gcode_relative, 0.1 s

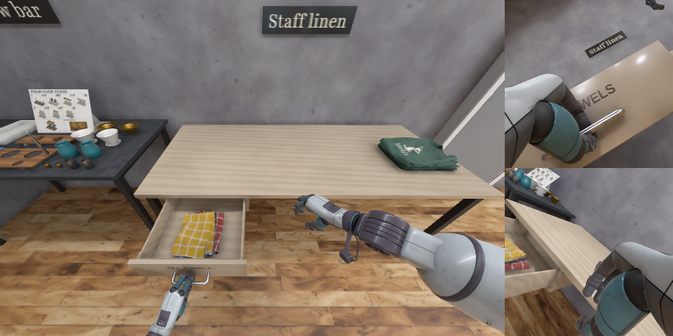R 553 -189 919, 31 19 -93, 79 49 36, 32, tips 21 32 153, 30 84 154, 6 84 154. L 425 250 668, 82 -18 -54, -53 11 -84, 0, tips 21 -53 151, 27 -65 153, 7 -61 151. Base. Head 0 40. Camera 199 0 1456, 77 0 -64, 0 -100 0

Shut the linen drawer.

T1 G91 G1 X0.0 Y0.0 Z0.0 A0.0 B0.0 C0.0 S31.9
T2 G91 G1 X9.1 Y0.0 Z-0.1
